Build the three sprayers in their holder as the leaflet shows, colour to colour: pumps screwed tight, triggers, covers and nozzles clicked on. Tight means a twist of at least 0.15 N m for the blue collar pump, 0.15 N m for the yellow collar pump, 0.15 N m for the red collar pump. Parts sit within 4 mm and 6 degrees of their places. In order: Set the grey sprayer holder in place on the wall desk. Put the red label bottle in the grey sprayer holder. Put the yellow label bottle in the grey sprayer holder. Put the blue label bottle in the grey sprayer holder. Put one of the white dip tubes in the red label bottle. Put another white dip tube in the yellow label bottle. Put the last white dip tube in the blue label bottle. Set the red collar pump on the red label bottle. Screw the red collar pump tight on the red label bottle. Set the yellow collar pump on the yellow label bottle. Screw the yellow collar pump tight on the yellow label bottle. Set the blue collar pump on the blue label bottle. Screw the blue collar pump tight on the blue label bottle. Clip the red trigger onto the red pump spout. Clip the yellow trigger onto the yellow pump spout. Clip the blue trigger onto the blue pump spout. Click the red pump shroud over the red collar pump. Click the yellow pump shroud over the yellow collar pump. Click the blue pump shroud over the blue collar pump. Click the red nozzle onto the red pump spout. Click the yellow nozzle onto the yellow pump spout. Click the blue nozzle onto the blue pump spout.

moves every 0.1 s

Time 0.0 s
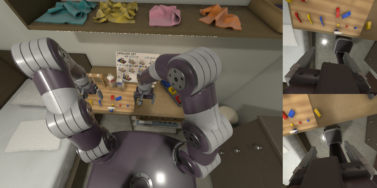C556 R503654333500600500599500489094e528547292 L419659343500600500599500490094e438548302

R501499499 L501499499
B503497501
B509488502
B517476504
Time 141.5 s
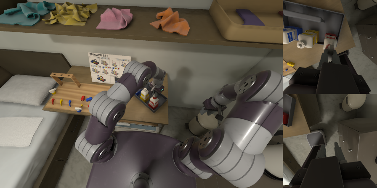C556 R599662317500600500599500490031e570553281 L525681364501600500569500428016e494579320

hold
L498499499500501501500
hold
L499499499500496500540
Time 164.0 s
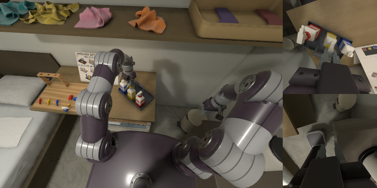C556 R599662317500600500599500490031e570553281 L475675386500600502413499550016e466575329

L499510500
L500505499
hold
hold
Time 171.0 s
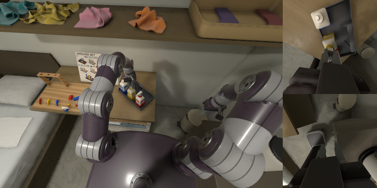C556 R599662317500600500599500490031e570553281 L475681386500600501598500519016e467579332

L500500498499557500500
L500499498499557500500
L499499498499554500500
L499499498499535500500
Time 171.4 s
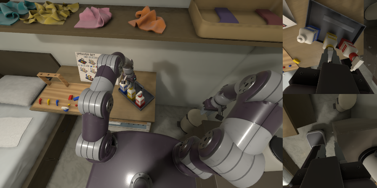C556 R599662317500600500599500490031e570553281 L475681386500600501584500446016e466579332

L499499498499515500529
hold
hold
hold
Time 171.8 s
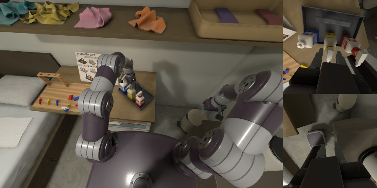C556 R599662317500600500599500490031e570553281 L475681386500600500569500428045e466580332

L500499499500496500540
L500499499500476500540
L499499499500454501519
L499499499500444501500
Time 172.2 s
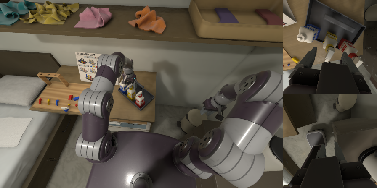C556 R599662317500600500599500490031e570553281 L475681386500600500586500448085e467580332

L499500499500443500500
L499500499500443500500
L499499499500442500500
L500499499500442500500
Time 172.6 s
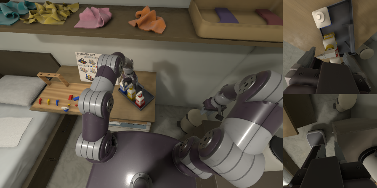C556 R599662317500600500599500490031e570553281 L475681386500600500594500533094e467580332

L500499499501443500500
L500499499501443500500
L499499499500443500460
L499499499500443500460
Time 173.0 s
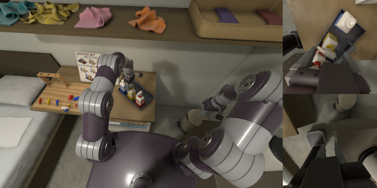C556 R599662317500600500599500490031e570553281 L475681386500600500523500597082e466580332

L499499499500443500460
L500499499500443500486
L500499499500446501500
L499499499500465501500
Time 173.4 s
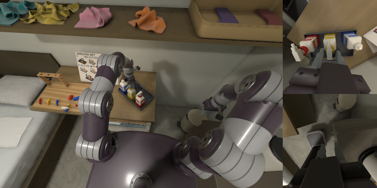C556 R599662317500600500599500490031e570553281 L475681386500600500441500581040e467580332

L499499499500485500460
hold
hold
hold
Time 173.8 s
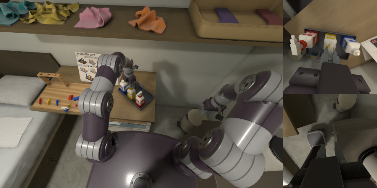C556 R599662317500600500599500490031e570553281 L475681386500600500431500572016e467580332

hold
hold
L500500499500524500500
L500500499500549500500
L499500499500557499500
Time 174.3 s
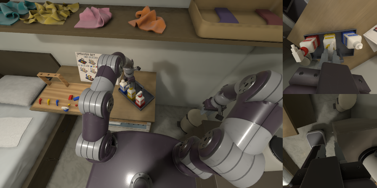C556 R599662317500600500599500490031e570553281 L475681386499600500452500588016e467580332

L499500499500557499500
L499500498500557499500
L500500498499558499500
L500500499499558499500
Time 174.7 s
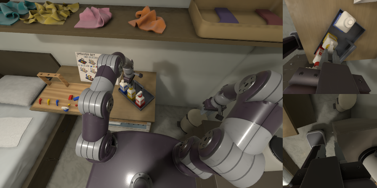C556 R599662317500600500599500490031e570553281 L475681386500600501547500588016e467579332

L499500499499557499500
L499500498499557499500
L500500498499557500500
L500500498499558500500
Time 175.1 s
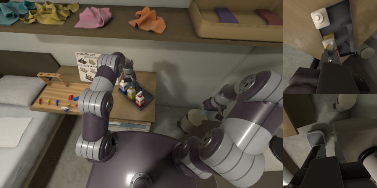C556 R599662317500600500599500490031e570553281 L475681386500600501598500520016e467579332

L499500498499558500500
L499500498499557500500
L499500498499554500500
L499500498499535501500
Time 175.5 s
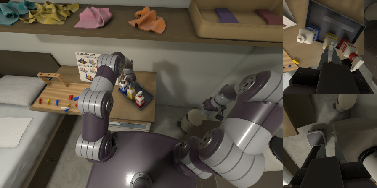C556 R599662317500600500599500490031e570553281 L475681386501600501578500438016e466579332

L499500498499515501529
hold
hold
hold
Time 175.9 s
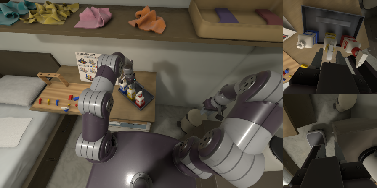C556 R599662317500600500599500490031e570553281 L475681386500600500569500428045e467580332

L500499500500496500540
L500499500500476500540
L499499499500454500519
L499499498500444500500
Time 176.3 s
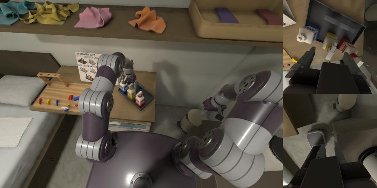C556 R599662317500600500599500490031e570553281 L475681386500600500591500458094e467580332

L499499499500442500500
L500499499500442500500
L500499499500443500500
L499499499500443500500
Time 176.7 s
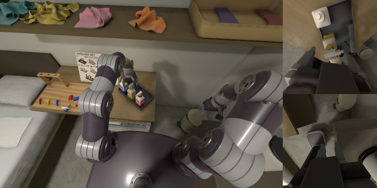C556 R599662317500600500599500490031e570553281 L475681386500600500590500544094e467580332

L499499499500443500500
L499499499500443500500
L500499499500443500460
L500500499500443500460
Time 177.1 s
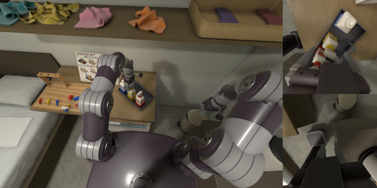C556 R599662317500600500599500490031e570553281 L475681386500600500534500594094e467580332

L499500499500443501460
L499499499500442501485
L500499499500446500500
L499499499501465500500
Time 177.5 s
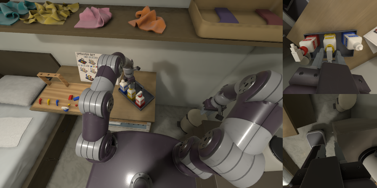C556 R599662317500600500599500490031e570553281 L475681386500600499441501581040e467580332

L499499499501485500460
L500499499500496500500
hold
hold
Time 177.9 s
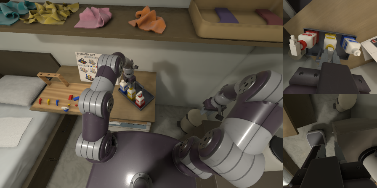C556 R599662317500600500599500490031e570553281 L475681386500600500431500572016e467580332

L499499498500504500500
L499499498500523500500
L499499499500543500500
L499499499500551500500
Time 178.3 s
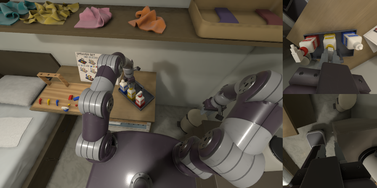C556 R599662317500600500599500490031e570553281 L475681386500600500459500591016e467580332

L499499499500553500500
L499499499499553500500
L500499499499553500500
L500500499499553499500
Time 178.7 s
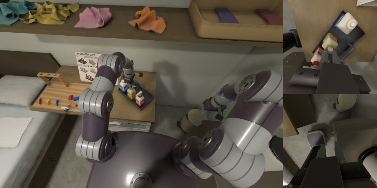C556 R599662317500600500599500490031e570553281 L475681386500600500538500592016e467580332

L499500498499554499500
L499499498500553499500
L500499498500553500500
L500499498499553500500
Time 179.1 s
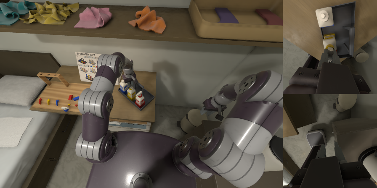C556 R599662317500600500599500490031e570553281 L475681386500600501590499544016e467580332

L499499499499553500500
L499499499499553500500
L499499498499551500500
L499499498500540500500
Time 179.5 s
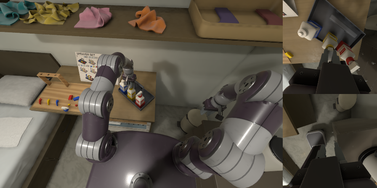C556 R599662317500600500599500490031e570553281 L475682386500600500590500456016e466580332

L499499498499526500500
L499499498499517501500
L499499498499512501500
L499499498499508501500
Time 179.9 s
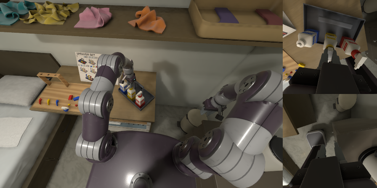C556 R599662317500600500599500490031e570553281 L475682386500600501574500433016e466580332

L499499498499506500500
hold
L499499498499503500500
hold
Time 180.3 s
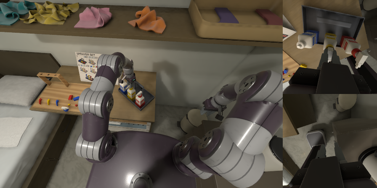C556 R599662317500600500599500490031e570553281 L475682386500600501570500429016e466580332

hold
L499499498499502501520
hold
L499499499500501500500
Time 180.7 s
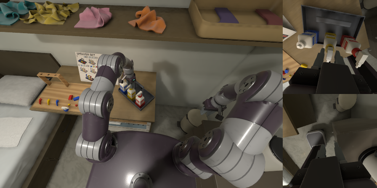C556 R599662317500600500599500490031e570553281 L475682386500600500570500428036e467580332

hold
L499494499
L500483499
L498477498500501500504
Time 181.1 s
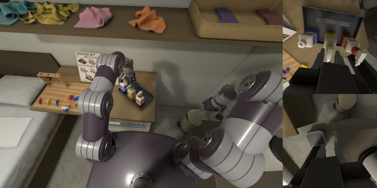C556 R599662317500600500599500490031e570553281 L475678386500600500569500428036e467578331

L493477497500502500500
L484481494500504500500
L473487489499506500500
L462493484499507500500
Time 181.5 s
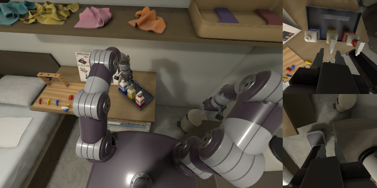C556 R599662317500600500599500490031e570553281 L470671384500600500566500425040e462571328

L453499481500508500500
L447502479500509500500
L446504479500510500500
L447506479500510500500
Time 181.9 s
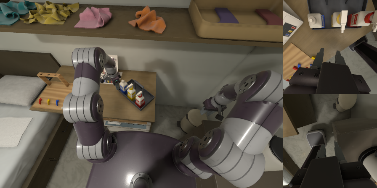C556 R599662317500600500599500490031e570553281 L447671375501600500554500416040e451566323

L447507479500509501500
L447507479499509501500
L447506479499510501500
L452505481500509501500
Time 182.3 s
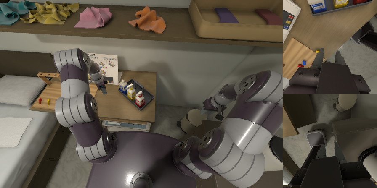C556 R599662317500600500599500490031e570553281 L423674365501600500541500409040e438566320

L461503484500507501500
L475501489500504501500
hold
L498499499
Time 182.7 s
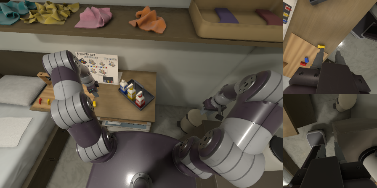C556 R599662317500600500599500490031e571553281 L412675361500600500534500406040e432567318

hold
hold
B503503500
B510513501
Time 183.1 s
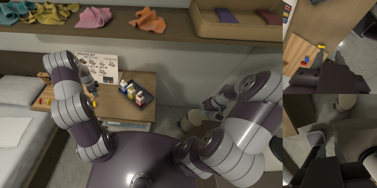C556 R599662317500600500599500490031e570553281 L412675361500600500534500406040e431567318

B518526502
B524536503
B527540504
B526536503
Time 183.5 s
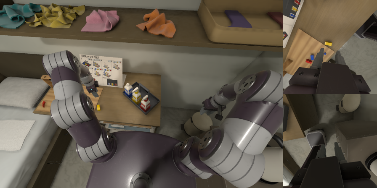C556 R599662317500600500599500490031e570553281 L411676361500600500535500406040e431567318

B520527502
B510514501
hold
L505495494
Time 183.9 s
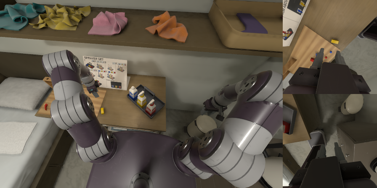C557 R601662316501600499599499490031e573553278 L413676359500600499534499406040e434566315

hold
hold
hold
hold
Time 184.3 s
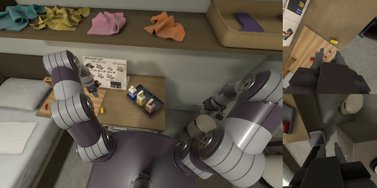C556 R599662317500600500599500490031e571553281 L412675361500600500534500406040e432567318

hold
hold
L487504493500502500500
L471511488500505500500
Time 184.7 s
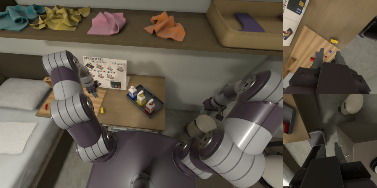C556 R599662317500600500599500490031e570553281 L409676360500600500533500406040e430567318

L458515484500508500500
L450516481500509500500
L447517479501510500500
L446516478501510501500
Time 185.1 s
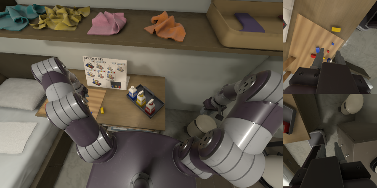C556 R599662317500600500599500490031e571553281 L392683353501600500522499403040e417574315

L446516478500510501500
L446517478500510501500
L446519479500509501500
L448520479501509501500
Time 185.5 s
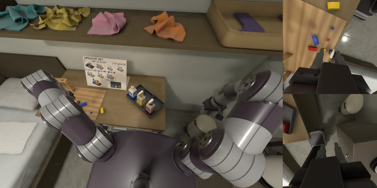C556 R599662317500600500599500490031e571553281 L366692342501600500506500400040e402585311

L456523482501509502500
L465524486500508502500
L479521491500505501500
L491516496501503501500
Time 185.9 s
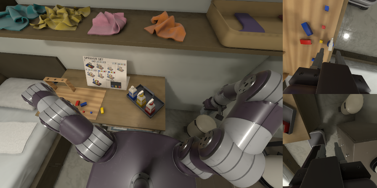C556 R599662317500600500599500490031e571553281 L351702336501600500495500400040e394599307

L498509498
L500503499
L500501499500500501500
hold
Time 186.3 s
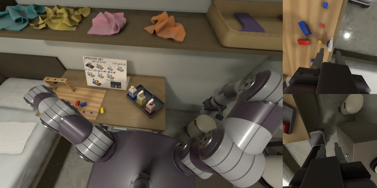C556 R599662317500600500599500490031e571553281 L349705336500600500493500400040e393602307

hold
hold
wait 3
L502498499
hold
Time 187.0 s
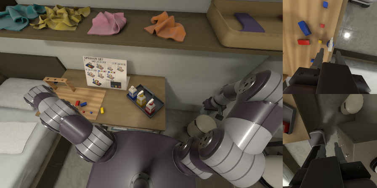C556 R599662317500600500599500490031e571553281 L350705336500600500493500400040e393601307

L502498500
hold
L501499499
L501500499
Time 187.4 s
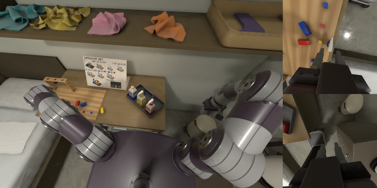C556 R599662317500600500599500490031e571553281 L350705336500600500493500400040e393601307

L500506498
L500512498500499500500
L499519498
L499522498500499501500
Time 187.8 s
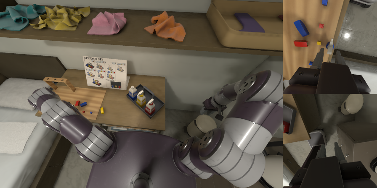C556 R599662317500600500599500490031e571553281 L349712335500600500494500400040e392606307

L500520498500499501500
L501516499
L501510499
L500504499
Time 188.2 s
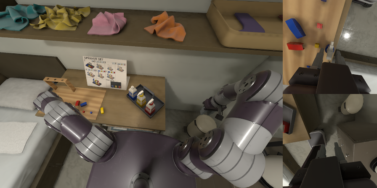C556 R599662317500600500599500490031e571553281 L350719335500600500495500400040e392613308

L500500500
hold
L501499499
hold
L501499499500500500460
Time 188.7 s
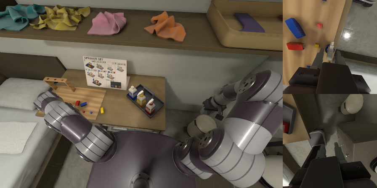C556 R599662317500600500599500490031e571553281 L349719335500600500495500400040e392614308

hold
hold
hold
L500497499
L500489499
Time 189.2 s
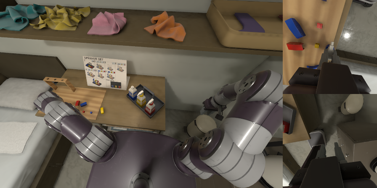C556 R599662317500600500599500490031e571553281 L349719335500600500495500400016e392614308

L502481499500499500500
L509481502500493500500
L518484505500484500500
L532484511500470500500
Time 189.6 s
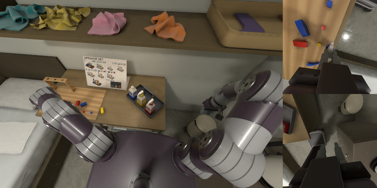C556 R599662317500600500599500490031e571553281 L353712337499600500507500400016e394605309

L546483516500458499500
L554482518500451499500
L557481519500448499500
L558481520500447499500
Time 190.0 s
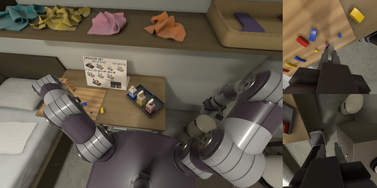C556 R599662317500600500599500490031e571553281 L371705344499600500564501423016e406591315

L558481520499447499500
L557481519500447499500
L557481519500446499500
L557480520500446499500
